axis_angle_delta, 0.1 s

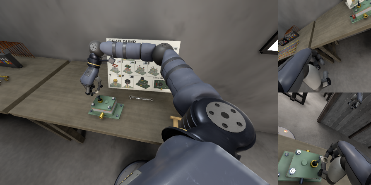R 532 -118 1018, -4 1 -100, -32 95 2, 6, tips 19 32 107, 18 61 108, 6 45 63, -10 43 55, -22 42 51. L 401 400 1099, 0 0 -100, -87 50 0, 9, tips 18 -30 107, 18 -64 107, 7 -43 74, -10 -40 66, -22 -39 60. Base. Head -42 48. Camera 108 -52 1415, 50 -45 -74, -67 -74 0

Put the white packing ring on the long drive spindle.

right position: -0.4 0.3 -1.7; rotation: -0.01 0.25 0.97 3.3; gripper: 0.0; thumb: 0.2 1.7 -0.9; index: 0.4 -1.7 -1.1; middle: 0.0 0.0 0.0; ring: 0.0 -0.1 0.0; little: 0.1 -0.1 0.0
left position: 0.0 0.0 0.0; gripper: 0.9; thumb: 0.0 0.0 0.0; index: 0.0 0.0 0.0; middle: 0.0 0.0 0.0; ring: 0.0 0.0 0.0; little: 0.0 0.0 0.0
base: 0.0 0.0 0.0
